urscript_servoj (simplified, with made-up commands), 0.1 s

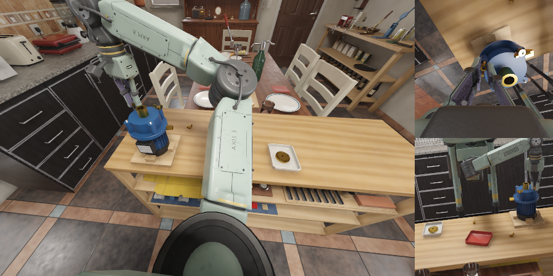R joints 10 113 -71 82 -68 111 -77, 642 299 222, 0 0 -100, -38 -92 0, 11. Torso joints 600. Base. Head 5 47. Camera 236 7 489, 68 6 -73, 9 -100 0
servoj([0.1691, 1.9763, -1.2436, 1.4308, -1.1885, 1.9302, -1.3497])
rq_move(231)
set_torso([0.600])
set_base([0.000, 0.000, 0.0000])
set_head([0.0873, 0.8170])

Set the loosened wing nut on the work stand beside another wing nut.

servoj([0.1664, 1.9842, -1.2407, 1.4176, -1.1843, 1.9374, -1.3511])
rq_move(254)
set_base([0.000, 0.000, -0.0001])
